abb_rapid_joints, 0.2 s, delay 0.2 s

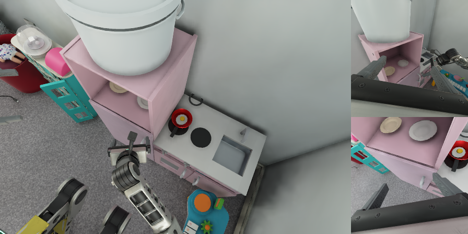R joints 41 28 -46 124 -143 85 29, 454 -40 629, 55 41 -73, 58 -82 -3, 110. L joints 32 45 24 141 -90 84 -1, 363 206 886, 70 -67 -23, -71 -67 -22, 110. Torso joints 73. Camera 328 -232 1331, 39 13 -91, 48 -87 8
T_ROB_R: MoveAbsJ [41.1,28.3,-45.5,124.2,-142.9,84.9,29.3], vmax, fine, tool0;
T_ROB_R: g_MoveTo 109.7;
T_ROB_L: MoveAbsJ [31.9,45.5,24.1,141.0,-90.5,83.5,-1.4], vmax, fine, tool0;
T_ROB_L: g_MoveTo 110.0;
Set_torso [73.2];

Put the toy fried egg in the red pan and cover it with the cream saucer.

T_ROB_R: MoveAbsJ [48.5,14.8,-50.8,107.6,-146.9,76.9,24.6], vmax, fine, tool0;
